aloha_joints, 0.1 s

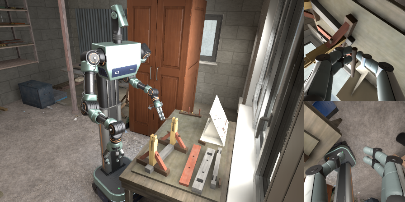R joints 13 16 82 11 -104 110, 453 -366 127, -15 -7 -99, -38 -92 12, 38, tips 0 -28 145, 12 27 147, -12 27 146. L joints -42 0 126 17 -42 -56, 350 191 159, 67 -20 -71, -44 66 -60, 6, tips 0 12 145, 12 -11 146, -12 -11 146. Torso joints 879. Base. Camera 1243 -876 915, -63 66 -40, 72 70 3
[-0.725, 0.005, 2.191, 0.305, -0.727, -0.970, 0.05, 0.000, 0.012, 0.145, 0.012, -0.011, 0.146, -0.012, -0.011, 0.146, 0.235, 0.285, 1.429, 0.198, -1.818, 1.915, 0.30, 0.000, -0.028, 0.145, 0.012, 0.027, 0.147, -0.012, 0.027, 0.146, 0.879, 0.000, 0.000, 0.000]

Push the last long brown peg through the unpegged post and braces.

[-0.739, -0.021, 2.167, 0.410, -0.672, -0.978, 0.00, 0.000, 0.002, 0.140, 0.012, -0.003, 0.142, -0.012, -0.004, 0.143, 0.236, 0.285, 1.429, 0.198, -1.818, 1.915, 0.31, 0.000, -0.029, 0.145, 0.012, 0.028, 0.147, -0.012, 0.028, 0.146, 0.879, 0.000, 0.000, 0.001]
